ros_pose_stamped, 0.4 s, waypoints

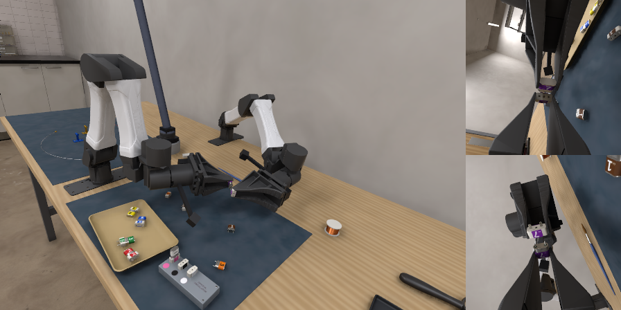R 450 -139 101, 42 91 -4, -24 7 -97, 18. L 484 -144 93, -8 -99 -8, -18 9 -98, 21. Camera 813 -586 439, -57 71 -41, 76 65 8
right_pose: {position: {x: 0.4501, y: -0.1393, z: 0.1015}, orientation: {x: -0.681, y: 0.240, z: -0.065, w: 0.689}}
right_gripper: {position: 0.0178}
left_pose: {position: {x: 0.4835, y: -0.1442, z: 0.0927}, orientation: {x: 0.038, y: -0.733, z: 0.673, w: 0.090}}
left_gripper: {position: 0.0212}

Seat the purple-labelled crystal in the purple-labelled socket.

right_pose: {position: {x: 0.4577, y: -0.1390, z: 0.0996}, orientation: {x: -0.678, y: 0.228, z: -0.059, w: 0.697}}
right_gripper: {position: 0.0078}
left_pose: {position: {x: 0.4835, y: -0.1442, z: 0.0932}, orientation: {x: 0.038, y: -0.732, z: 0.674, w: 0.089}}
left_gripper: {position: 0.0112}
